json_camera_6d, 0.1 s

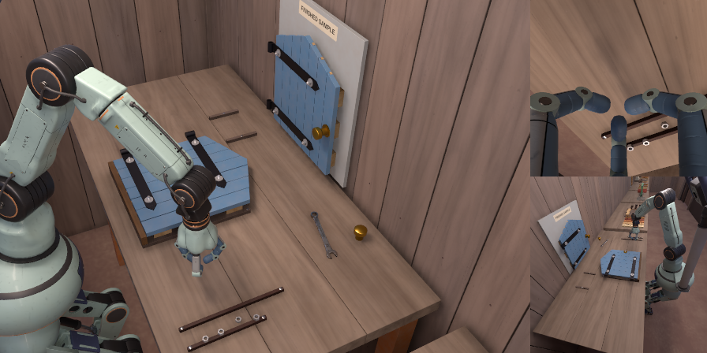R -155 213 1280, -2 75 66, 85 36 -38, 17, tips 0 -19 130, 14 8 129, -13 8 129. Base. Camera 1070, 2 -76 -65
{"arm": {"position": [-0.155, 0.213, 1.280], "rotation": [0.520, -0.552, 0.652, 0.854, 0.357, -0.379], "gripper": 0.017, "thumb": [0.000, -0.019, 0.130], "index": [0.014, 0.008, 0.129], "middle": [-0.013, 0.008, 0.129]}, "base": [0.000, 0.000, 0.000]}

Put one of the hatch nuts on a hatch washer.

{"arm": {"position": [-0.148, 0.252, 1.244], "rotation": [0.387, -0.593, 0.706, 0.922, 0.267, -0.281], "gripper": 0.018, "thumb": [0.000, -0.020, 0.133], "index": [0.016, 0.009, 0.132], "middle": [-0.016, 0.009, 0.132]}, "base": [0.000, 0.000, 0.000]}
